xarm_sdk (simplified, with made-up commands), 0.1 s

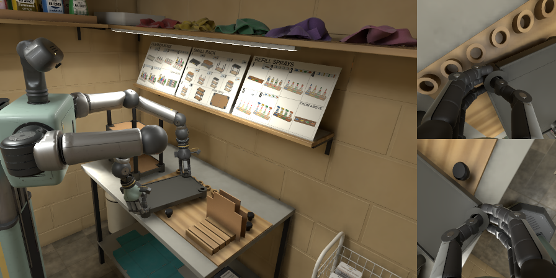R 393 27 847, 35 7 -94, -47 -85 -24, 7, tips 0 -13 144, 23 1 143, 0 12 146, -23 6 146. L 643 323 846, 7 -24 -97, -9 -97 23, 7, tips 0 13 144, 23 2 142, 0 -12 146, -23 -6 146. Base. Camera 365 -1050 1619, 26 89 -37, 97 -25 6
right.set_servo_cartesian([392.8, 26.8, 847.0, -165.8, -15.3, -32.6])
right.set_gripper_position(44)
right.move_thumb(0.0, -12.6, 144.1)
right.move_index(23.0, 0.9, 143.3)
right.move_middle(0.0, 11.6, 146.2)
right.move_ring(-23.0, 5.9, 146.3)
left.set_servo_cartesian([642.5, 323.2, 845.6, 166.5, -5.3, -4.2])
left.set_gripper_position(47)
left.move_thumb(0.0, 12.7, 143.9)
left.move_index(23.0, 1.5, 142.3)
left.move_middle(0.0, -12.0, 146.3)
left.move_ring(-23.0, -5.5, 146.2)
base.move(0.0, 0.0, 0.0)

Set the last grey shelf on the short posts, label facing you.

right.set_servo_cartesian([395.6, 24.1, 873.3, -165.9, -15.3, -32.1])
right.set_gripper_position(0)
right.move_thumb(0.0, 12.9, 129.3)
right.move_index(23.0, -6.4, 139.7)
right.move_middle(0.0, -3.3, 140.0)
right.move_ring(-23.0, -10.2, 138.3)
left.set_servo_cartesian([642.4, 320.8, 871.4, 166.4, -5.2, -3.2])
left.set_gripper_position(0)
left.move_thumb(0.0, -13.1, 129.0)
left.move_index(23.0, 5.7, 140.0)
left.move_middle(0.0, 4.8, 138.5)
left.move_ring(-23.0, 10.4, 138.2)
